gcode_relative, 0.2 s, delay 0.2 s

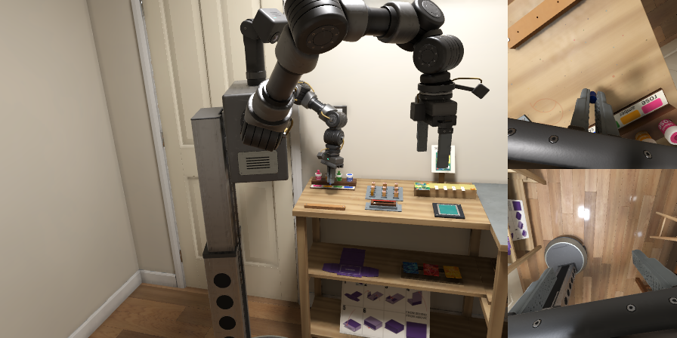R 440 -456 1334, 0 0 -100, 0 -100 0, 110. L 338 474 930, -10 -5 -99, -49 87 0, 9. Base. Camera 116 -1307 1611, -7 94 -32, 100 5 -8

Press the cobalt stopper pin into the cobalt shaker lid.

T2 G91 G1 X29.6 Y33.6 Z7.7 A0.3 B-0.1 C-8.3 S0.4
